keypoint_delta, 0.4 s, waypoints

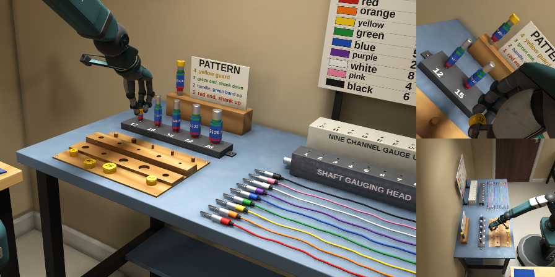R -156 394 1142, 4 100 6, 45 -7 89, 9, tips 15 35 124, 23 60 125, 6 58 125. Base. Camera 505, 2 38 92, 100 -5 0

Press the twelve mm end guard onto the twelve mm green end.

R487473593505499510494500496t502515495i499492498m501494497 B500500500
